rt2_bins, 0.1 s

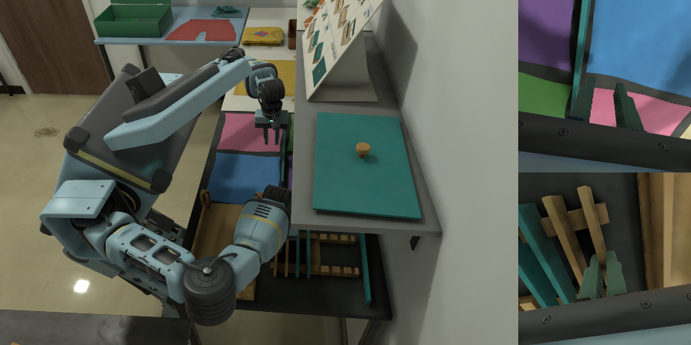R 478 -112 29, 0 -1 -100, -100 -5 0, 7. L 416 293 99, 0 1 -100, -100 -5 0, 26. Base. Camera 531 -700 910, -12 71 -70, 99 14 -3

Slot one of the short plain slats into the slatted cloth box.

0 128 128 130 128 128 128 255 128 128 128 128 128 128 195 128 128 128
